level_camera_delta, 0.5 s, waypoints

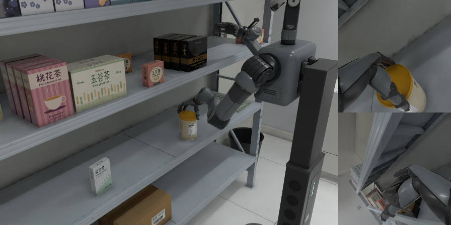R 305 313 1777, -55 6 -83, -80 -31 50, 96, tips 17 -13 122, 29 106 124, 6 107 125, -18 107 121. L 111 822 1793, -9 98 16, 74 17 -65, 96, tips 18 17 120, 29 -105 124, 6 -109 124, -18 -106 121. Camera 976, -1 41 91, 100 2 0

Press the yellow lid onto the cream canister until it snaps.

R500500501 L494502505494500493497t500484504i500504502m500505501r500504501
